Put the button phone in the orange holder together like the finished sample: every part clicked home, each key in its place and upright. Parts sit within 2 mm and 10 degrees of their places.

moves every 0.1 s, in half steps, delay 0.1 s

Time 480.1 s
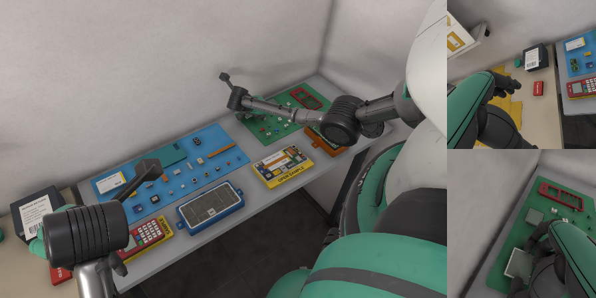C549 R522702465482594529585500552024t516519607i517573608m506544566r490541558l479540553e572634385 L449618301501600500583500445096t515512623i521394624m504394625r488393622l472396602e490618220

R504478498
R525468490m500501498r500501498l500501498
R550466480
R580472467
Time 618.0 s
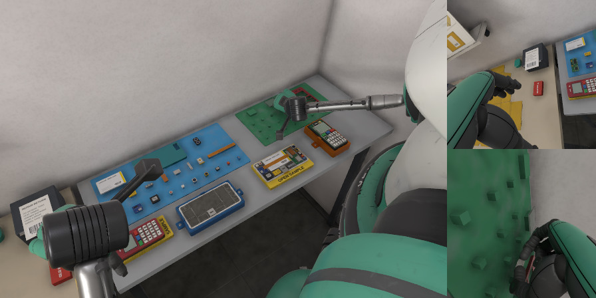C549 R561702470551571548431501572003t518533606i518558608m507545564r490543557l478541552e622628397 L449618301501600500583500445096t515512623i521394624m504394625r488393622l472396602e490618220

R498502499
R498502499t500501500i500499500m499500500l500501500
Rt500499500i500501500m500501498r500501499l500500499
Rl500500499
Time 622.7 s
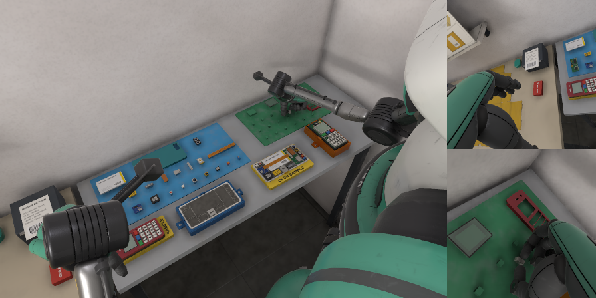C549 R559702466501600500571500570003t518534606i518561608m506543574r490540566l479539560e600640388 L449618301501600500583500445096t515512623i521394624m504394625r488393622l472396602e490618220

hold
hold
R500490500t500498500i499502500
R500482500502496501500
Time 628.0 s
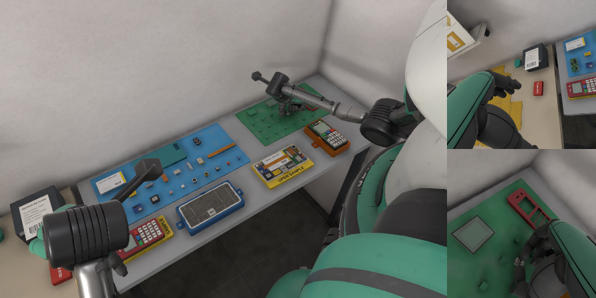C549 R557702465501600500572500569003t518534607i518560608m506543574r490540566l479539560e599640388 L449618301501600500583500445096t515512623i521394624m504394625r488393622l472396602e490618220

R502482501500482500500t500498500i500502500
R502488504500462500500
R505492504500442500500e571494501
R505496504500428500500e585486503
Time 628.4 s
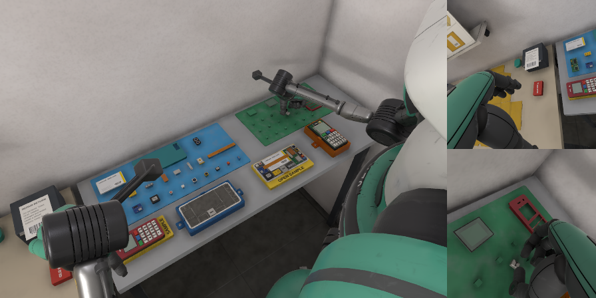C549 R558699466501600500562500578006t518532607i518563608m506543574r490540566l479539560e604640387 L449618301501600500583500445096t515512623i521394624m504394625r488393622l472396602e490618220

R506498505500420500500
R506498505500416500500
R506498505502414501500
R506500505500416503500e571444528
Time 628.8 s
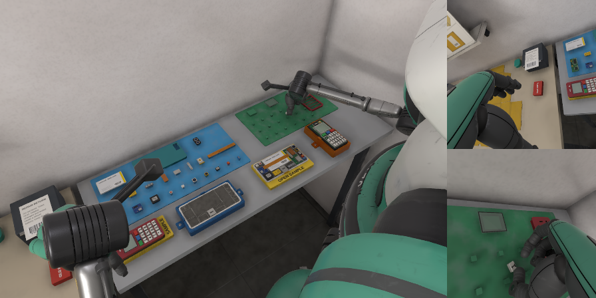C549 R559699467502600500510500600006t518532607i518563608m506543574r490540566l479539560e621635389 L449618301501600500583500445096t515512623i521394624m504394625r488393622l472396602e490618220

R505500507499424502500
R505500507499436502500
R505502504499452502500
R503502503500466503500
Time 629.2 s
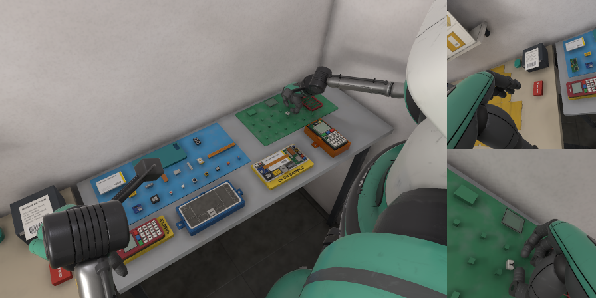C549 R560699468501600500451500587006t518532607i518563608m506543574r490540566l479539560e634622397 L449618301501600500583500445096t515512623i521394624m504394625r488393622l472396602e490618220

R502502501502482501500
R502500501500494500500
hold
hold
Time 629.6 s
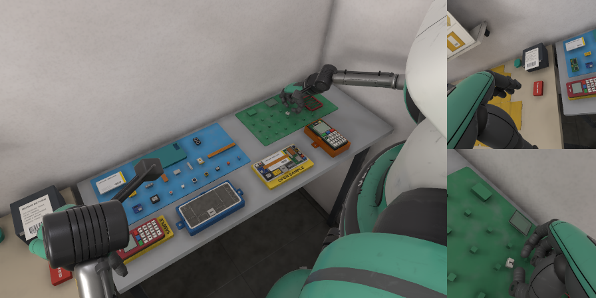C549 R560699468501600501441500581006t518532607i518563608m506543574r490540566l479539560e635620398 L449618301501600500583500445096t515512623i521394624m504394625r488393622l472396602e490618220

R493510496499496502500
R487520494499492502500
R491520495
R498514499500498500500
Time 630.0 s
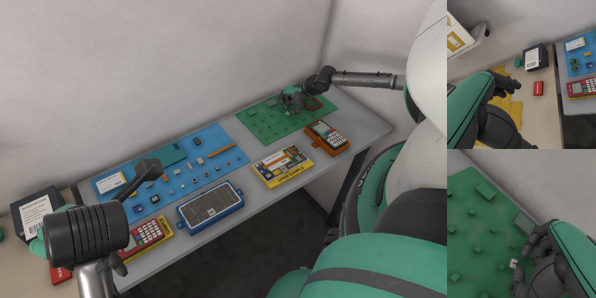C549 R558702467500600500438500579006t518532607i518563608m506543574r490540566l479539560e633621398 L449618301501600500583500445096t515512623i521394624m504394625r488393622l472396602e490618220

R500508500
hold
hold
Rt500503500i500497500
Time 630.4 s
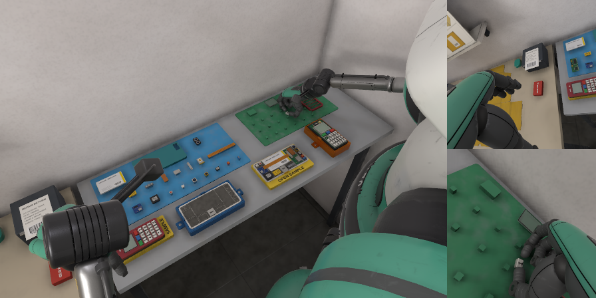C549 R558703467500600500438500578006t518532607i518563608m506543574r490540566l479539560e632621398 L449618301501600500583500445096t515512623i521394624m504394625r488393622l472396602e490618220

Rt500505500i501495500
hold
Ri501495500
Rt500498499i500499499
Rt500501498i500496498m500500499r500500498l500500499
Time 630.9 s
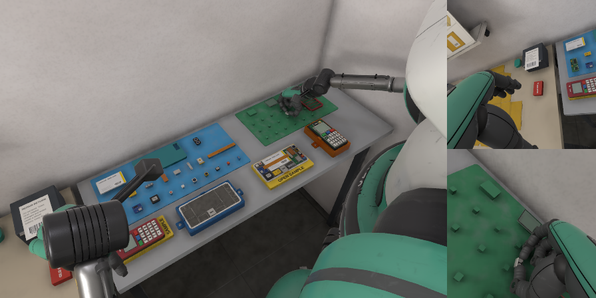C549 R558703468500600500438500578001t518535607i519559609m506543574r490540566l479539560e632621398 L449618301501600500583500445096t515512623i521394624m504394625r488393622l472396602e490618220

Rt500504497i500495497m500500497r500500497l500500497
Ri500496498
Rt501506498i501495498m500500497r500500497l501500497
Rt501506497m500500497r500500497l501501498
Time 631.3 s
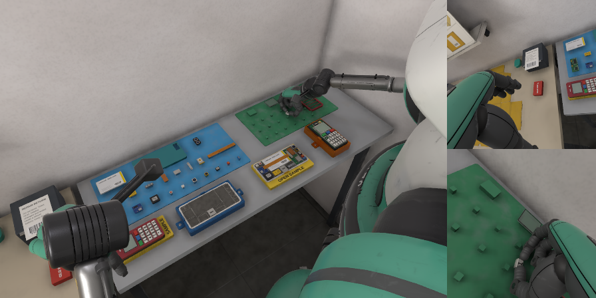C549 R558703467500600500438500578002t517534606i518558608m506543571r490540563l479539557e632621398 L449618301501600500583500445096t515512623i521394624m504394625r488393622l472396602e490618220

Rm500500497l501501498
R500498500m500500497r500500497l500500498
R500490500
R501478496500502500500m500500497r500500497l500500498
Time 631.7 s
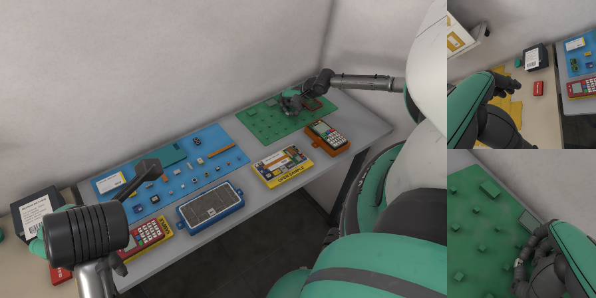C549 R558703467500600500438500578002t518534606i518558608m507543568r490540560l479540554e633621398 L449618301501600500583500445096t515512623i521394624m504394625r488393622l472396602e490618220

R509468487500516500500
R518462473500534500500m500500497r500501498l500501498
R528466456500554500500
R538472445500570500500
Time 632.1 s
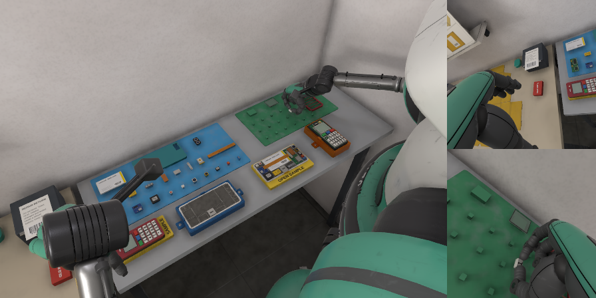C549 R561696463500600500452500588002t518534606i518558608m507543564r491540558l479540552e637621395 L449618301501600500583500445096t515512623i521394624m504394625r488393622l472396602e490618220

R543480439500582500500i501494497m500501499r499501499l500501499
R546486436501588498500e494554431
R545490433500588497500e482550439
R545494433498588499500m500501499r500501499e471548442
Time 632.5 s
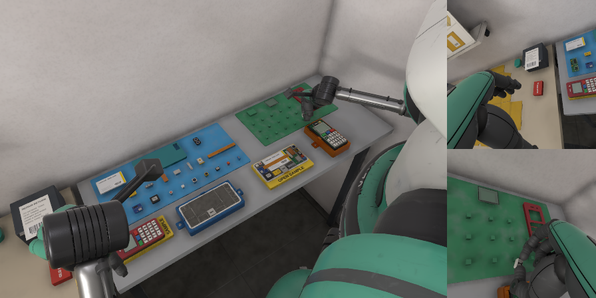C549 R570692450500600501511499599002t518534606i518558608m507544563r490541557l478542551e640631380 L449618301501600500583500445096t515512623i521394624m504394625r488393622l472396602e490618220

R544498432498588499500e462546443
R543502434498586499500e458542447
R537506440498578499500e457536455
R531510447498566499500e462528461
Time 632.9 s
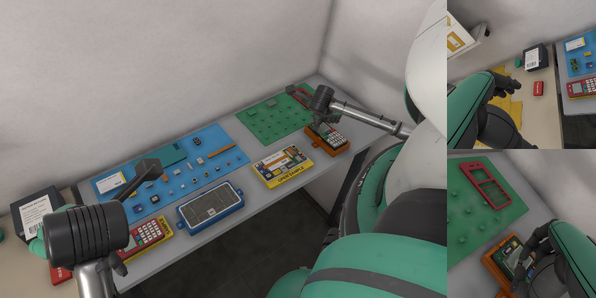C549 R580692436500600501568500574003t518534606i518558608m507545562r490542556l478542551e633640368 L449618301501600500583500445096t515512623i521394624m504394625r488393622l472396602e490618220

R523512459498550499500
R517512472497536497500
R508510485497518497500
R501504496498506499500
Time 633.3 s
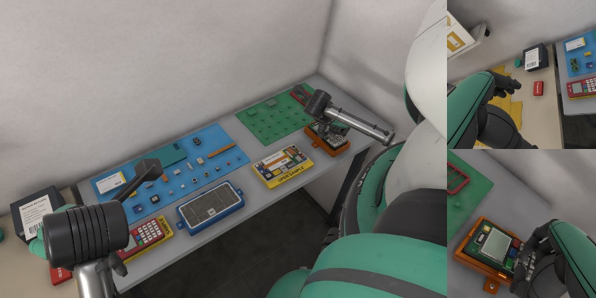C549 R585694428501600500588499547003t518534606i518558608m507545562r490542556l478542551e626645360 L449618301501600500583500445096t515512623i521394624m504394625r488393622l472396602e490618220

hold
hold
R498504499
R500508497499500502500
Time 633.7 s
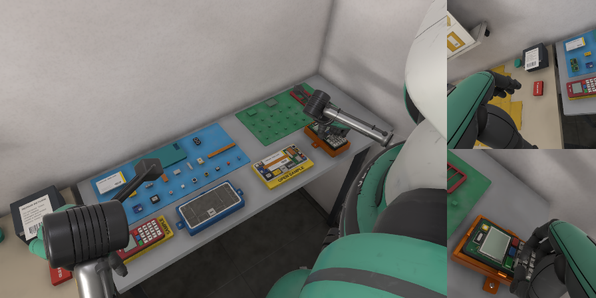C549 R584694428501600500589499546003t518534606i518558608m507545562r490542556l478542551e626645360 L449618301501600500583500445096t515512623i521394624m504394625r488393622l472396602e490618220

R500508497
R500506500t500504498i501496497r500501500
Rt500501499i500498499
Rt500499500i500501500r500499500
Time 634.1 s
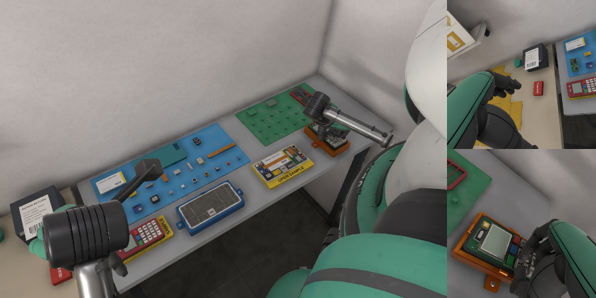C549 R584696428500600500589500546003t518534607i519558608m507545562r490542556l478542551e626645360 L449618301501600500583500445096t515512623i521394624m504394625r488393622l472396602e490618220

Rt500499500i500502501r500499500
Rt500498500
R500496500t500499500
R500494500t500503500i500497500m500498512r500499510l501497509
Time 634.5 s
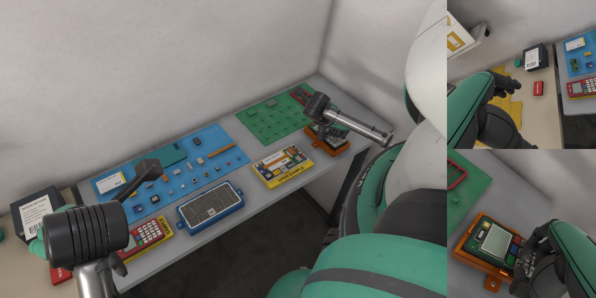C549 R584696428500600500589500546005t518532606i519559608m507545562r490542556l478542551e626645360 L449618301501600500583500445096t515512623i521394624m504394625r488393622l472396602e490618220

Rt500505500i500494500
R502498501t500505500r500499508
Ri501495500
Rt500502500i501496499
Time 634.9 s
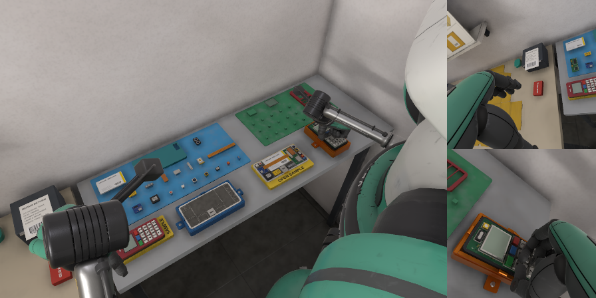C549 R584695428500600500589500546000t518537607i519554609m507543574r490540566l479539560e626645360 L449618301501600500583500445096t515512623i521394624m504394625r488393622l472396602e490618220

Rt500502500
Rt500502500
R501500498t500504500
Rt500505500
R500506500t500501499i500498499l500501499
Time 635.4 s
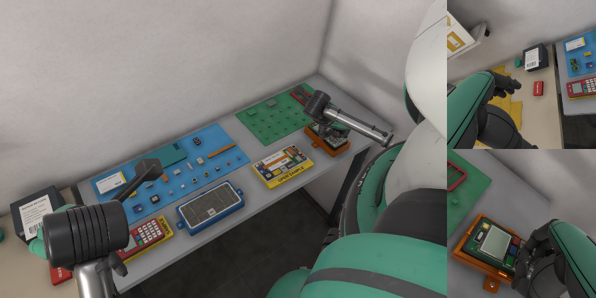C549 R585695428500600500589500546000t518539607i520551608m507543574r490540566l479539560e626645360 L449618301501600500583500445096t515512623i521394624m504394625r488393622l472396602e490618220

R500512500500502500500t500502498i500497498m500500498r500500498l500501498
R500518500500510500500m500500497r500500497l500500497
R500524497500516500500t501504498i501495498m500500497l500500497
R501530496t501505499m500500497r500500497
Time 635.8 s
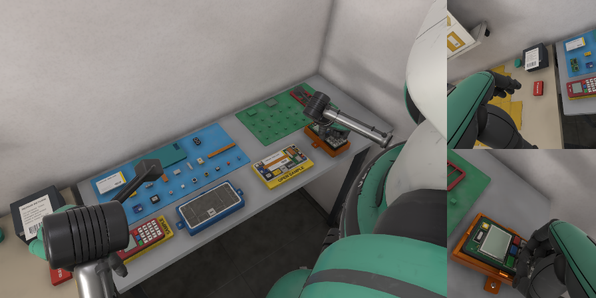C549 R585696428500600500590500543000t517540605i519551606m507543573r490540564l479539558e625646360 L449618301501600500583500445096t515512623i521394624m504394625r488393622l472396602e490618220

R501534496m500500497r500500497l501501498
R501534496m500500497l501501498
Rm500500497r500500497l501501498
hold
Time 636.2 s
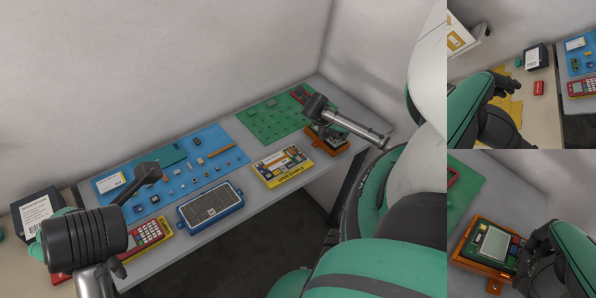C549 R585697428500600502592499539000t517540604i520551605m507543568r490540561l479540555e623646359 L449618300501600501583500445096t515512623i521394624m504394625r488393622l472396602e490618220

Rm500500497r500501497l500500498
R501530498r500500498
R501510498t501503501i500498501m499500500r499500500l500499500
R501490498t501499501i499504502m500500505r500500502l500499504e505498507
R500472506t500490502i498513502m500499507r500500506e505496512
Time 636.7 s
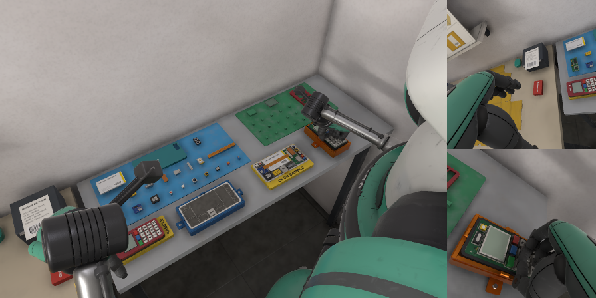C549 R585696428500600500592500539000t517540606i520552607m506543567r490540559l479540554e624646360 L449618301501600500583500445096t515512623i521394624m504394625r488393622l472396602e490618220

R500460516t499485501i497518501m500500506e500494518
R497458534502498501500t499481502i497520500m500501504r500500504l500500502e493494529
R493464553504496501500t498481503i497519503l500500502e490494539
R492472570506494502500t497482510i498518511r500500502
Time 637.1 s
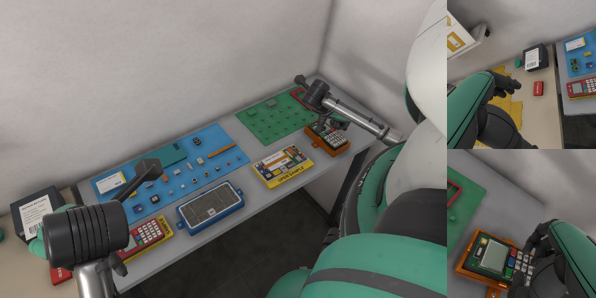C549 R584688433500600501592500540019t517523607i517571608m506543573r491540564l479539557e624645363 L449618301500600500583500445096t515512623i521394624m504394625r488393622l472396602e490618220

R491480580506494502500t498486512i499513512m500500501l500500502
R491488580506494502500t498492510i500507509
R491492580506494502500t500497504
R491496580506492502500t499499501i500500501
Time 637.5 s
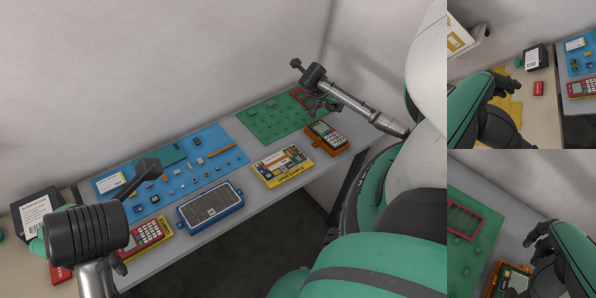C549 R582685450498600505590500544044t514507620i515588621m506544574r491540566l478539559e620644373 L449618301501600500583500445096t515512623i521394624m504394625r488393622l472396602e490618220

R491500580506492502500t501500500
R489508579506494502500
R489514579506494502500
R489520579506494502500e476480543
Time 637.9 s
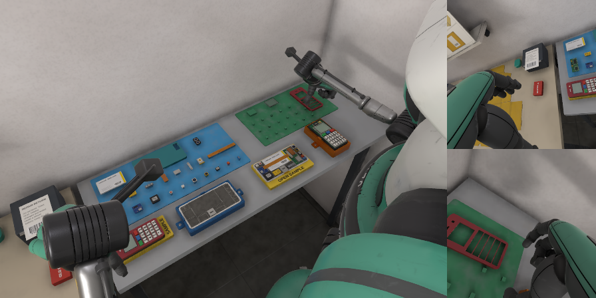C549 R580686470496600508587500549044t515507620i515587621m506544574r491540566l478539560e612640385 L449618301500600500583500445096t515512623i521394624m504394625r488393622l472396602e490618220

R491526574506494505500
R494532561505494504500
R493538544504496501500
R496536526504498501500
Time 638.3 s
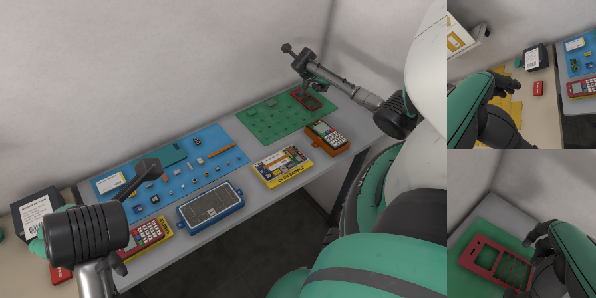C549 R578693483494599510585500552044t515507620i515587621m506544574r491540566l478539560e606636393 L449618301501600500583500445096t515512623i521394624m504394625r488393622l472396602e490618220

R498530511
R499518502
hold
R500500500
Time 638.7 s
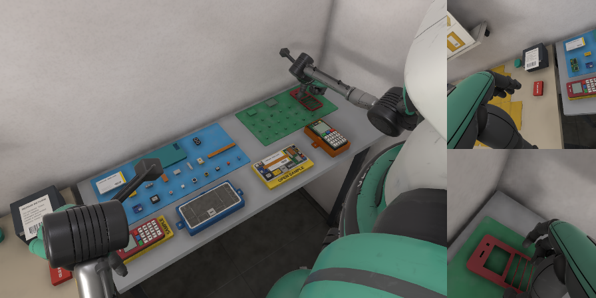C549 R578697485493599512585500552044t515507620i515587621m506544574r491540566l478539560e604636393 L449618301501600500583500445096t515512623i521394624m504394625r488393622l472396602e490618220

hold
R499502502
R495514509
R491526516
R492526512
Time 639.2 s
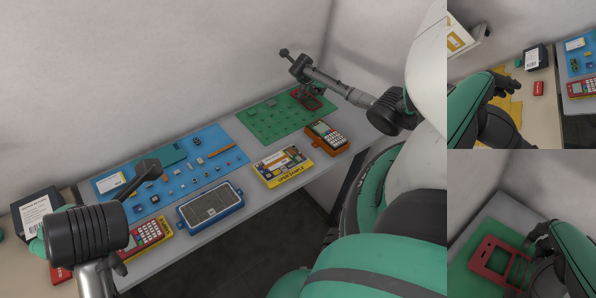C549 R578698485493599512585500552044t515507620i515587621m506544574r491540566l478539560e603635394 L449618301501600500583500445096t515512623i521394624m504394625r488393622l472396602e490618220

R496518505
hold
R501512498t501503495i500494492
R500512500500500497500t501505492i501490486
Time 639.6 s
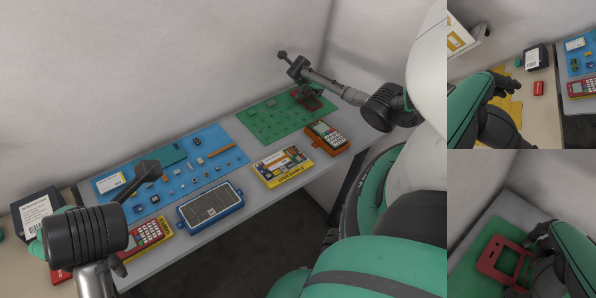C549 R577701487492599512585501552043t514507620i515587621m506544574r491540566l478539560e600634396 L449618300501600500583500445096t515512623i521394624m504394625r488393622l472396602e490618220

Rt501505492i500496492
Rt500503497i500501501
Rt500503503i500499505m500500499r500500499l501500499
Rt500504504i500496503m500500497r500500497l501500497
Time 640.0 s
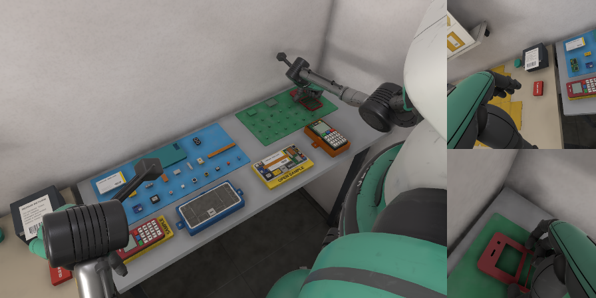C549 R576702487493599512585500553037t515511612i515582613m506544574r491540566l478539560e599634396 L449618301501600500583500445096t515512623i521394624m504394625r488393622l472396602e490618221

Rt500504502i500495499
Rt500505498i500495497m500500497r500500497
Rm500500497r499500498l500500498
R501504498i501496499m500500497r499501498
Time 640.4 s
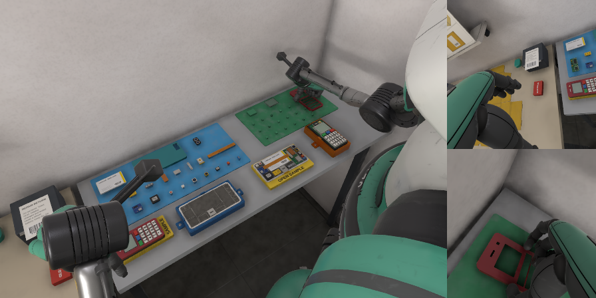C549 R577702487493599512585499553035t515512614i515580613m506544571r491540562l479539557e599634396 L449618301501600500583500445096t515512623i521394624m504394625r488393622l472396602e490618220

Rm500500497l500501498
hold
R501494498
R500480500i500496499r500501499
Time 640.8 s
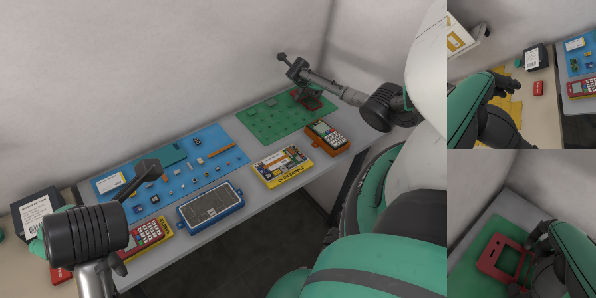C549 R577702487493599512585499552035t516512613i516580613m507544568r490541561l479540555e599634395 L449618301501600500583500445096t515512623i521394624m504394625r488393622l472396602e490618220

R502464491
R504454477t500505499i500496498m500500499r500501498l500500499
R508456451t500506499i500495498m500501498l500501498
R514462424t501507499i501494499r500501498
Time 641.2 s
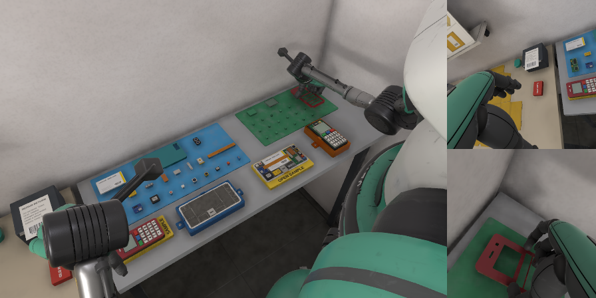C549 R577695485493599512585499552034t515512613i515579612m507544567r490542560l479540554e603636393 L449618301501600500583500445096t515512623i521394624m504394625r488393622l472396602e490618221

R516472403t500508498i501493498m500501497r500501498l500501498
R519482391r500501498e568522432
R520490387m500500498r500501498e566516428
R518496385e559512424
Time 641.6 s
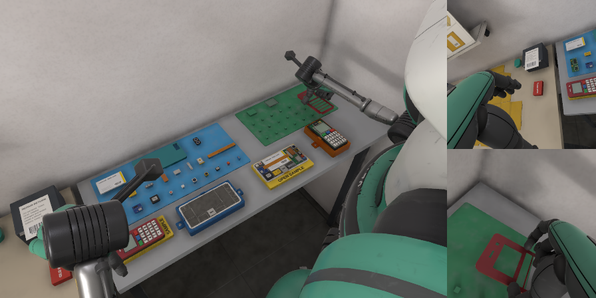C549 R580689466493599512585499553035t515513613i515580612m507545564r490543557l478542552e617641381 L449618301501600500583500445096t515512623i521394624m504394625r488393622l472396602e490618220

R517504393e549510426
R515508404e543504434
R512514426
R508518448499498502500
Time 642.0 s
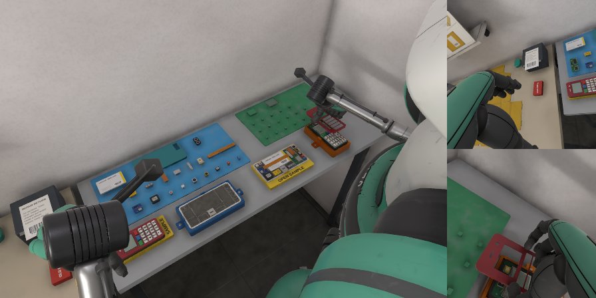C549 R584689443493599512585499553035t515513613i515580612m507545563r490543556l478542552e628643366 L449618301501600500583500445096t515512623i521394624m504394625r488393622l472396602e490618220

R502518470
R501510487498500499500
hold
hold
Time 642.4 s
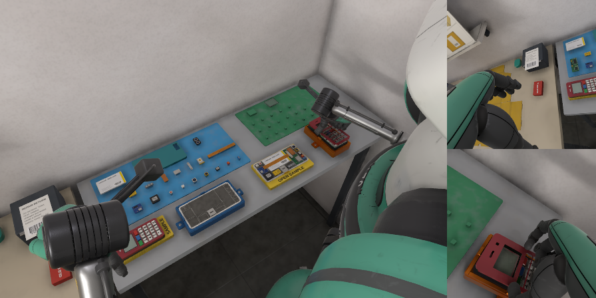C549 R585692435493599512585500553035t515513613i515580612m507545563r490543556l478542552e631643360 L449618301501600500583500445096t515512623i521394624m504394625r488393622l472396602e490618220

hold
R500508503
R499516504
R499516502499498502500
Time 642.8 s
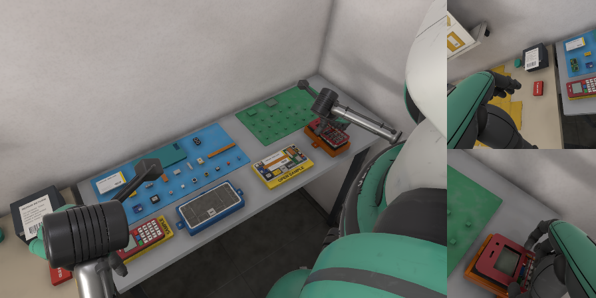C549 R585693436494599511585499553035t515513613i515580612m507545563r490543556l478542552e630643360 L449618301501600500583500445096t515512623i521394624m504394625r488393622l472396602e490618220

R500512500
R501516498500502500500
R501528498500506500500
R501536498
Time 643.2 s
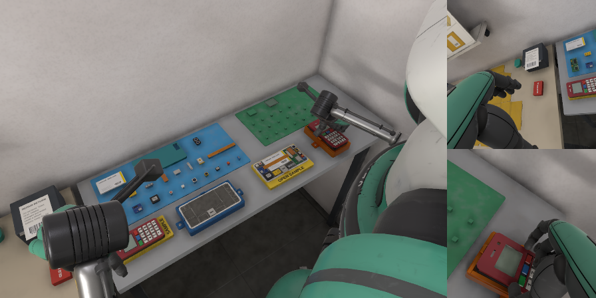C549 R584695436493599512585500553035t515512611i515580611m507545563r490543556l478542552e629644360 L449618300501600500583500445096t515512623i521394624m504394625r488393622l472396602e490618220

R504542498498502499500
R504542498
Rt501505503i500494501
Rt501504503i500495501m500500501r500499501
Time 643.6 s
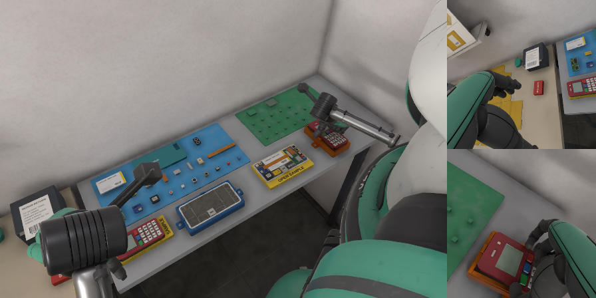C549 R584696436492599513585500552036t515512609i516581609m507545563r490543556l478542552e629644359 L449618300501600501583500445096t515512623i521394624m504394625r488393622l472396602e490618220

Rm500500502r500499502l501499501
R504536498
R504516498m500499502r500499502l501499502
R503498500t500503502i500496501r500500501l500500501
R503492500t500501500i500499500m500500499r500500499l500501500e505498507
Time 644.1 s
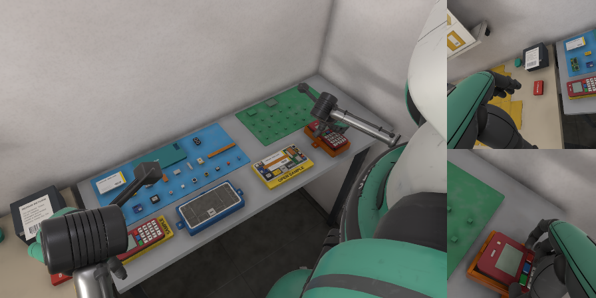C549 R584696436492599512585501552036t515512610i516581610m507544565r490542558l479541553e629644359 L449618300501600500583500445096t515512623i521394624m504394625r488393622l472396602e490618220

R503488500t500499499i500501500
R501476498t500499500i500503501l500500499
R499466502t500502500i499499500m500499509r500498508l501498507
R483470520503500500500t500506500i500495499m500499509r500498507l501498506
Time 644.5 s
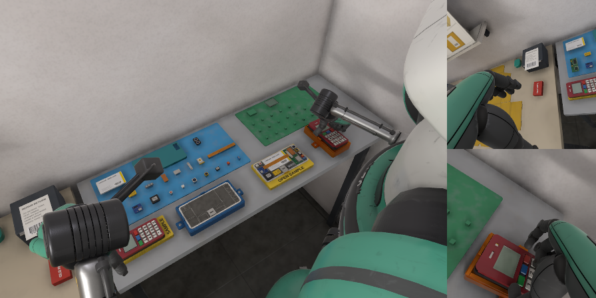C549 R585693436493599511586500552037t515511610i516581611m507544564r490542558l478541553e630644360 L449618301501600500583500445096t515512623i521394624m504394625r488393622l472396602e490618221

R463480539506500502500t500509499i500492498m500500504r500500503l501499502
R443490559507498504500t500501499i500501500m500500503r500500503l500500502
R430494574509498505500t500500499i500501500m500500501r500500501l500500501e440504556
R422498583510500506500t500501499i500498499m500500499r500500499l500500499e432500562
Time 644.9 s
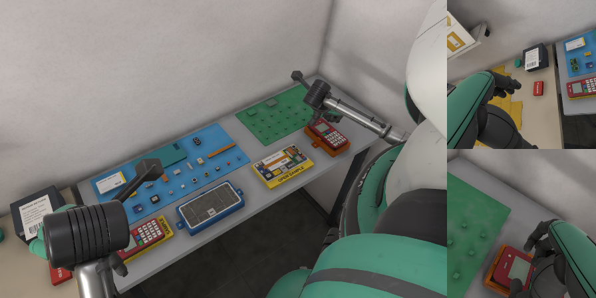C549 R578688443491599515585500552027t515518610i516576610m507544572r490541563l479539557e624645366 L449618301500600500583500445096t515512623i521394624m504394625r488393622l472396602e490618220

R419504586512500508500t501505499i501494498m500500497e424496559
R416512586512498508500t501499498i500501498m500500501r500500501l500500501e420490555
R418516585512498508500t501500498i500502498
R428522575512498508500t500497498i500504499l500500502
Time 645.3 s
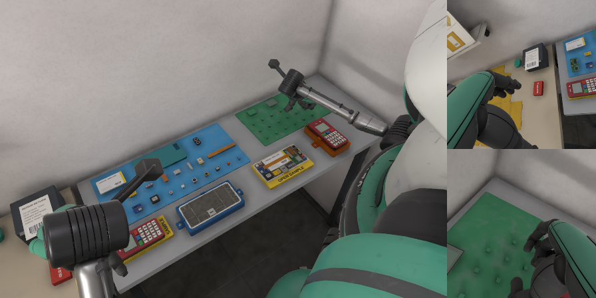C549 R560689462487597522585500552025t516519609i516574608m507543571r490540563l479539557e607644379 L449618301500600500583500445096t515512623i521394624m504394625r488393622l472396602e490618220

R439530561510498506500t500498499l500500501
R459534541
R477534523503500503500
R491522508
